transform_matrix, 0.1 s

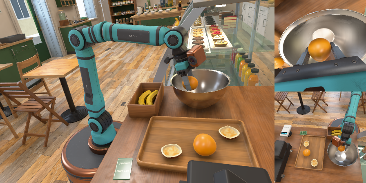R 693 -145 1002, 26 -6 -96, 20 98 0, 66. Camera 716 -955 1394, -30 84 -45, 95 27 -14
matrix: -0.945 0.202 0.259 0.693 0.194 0.979 -0.057 -0.145 -0.265 -0.004 -0.964 1.002; gripper: 0.066

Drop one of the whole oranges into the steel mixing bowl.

matrix: -0.946 0.201 0.253 0.698 0.194 0.980 -0.050 -0.136 -0.258 0.002 -0.966 0.966; gripper: 0.062
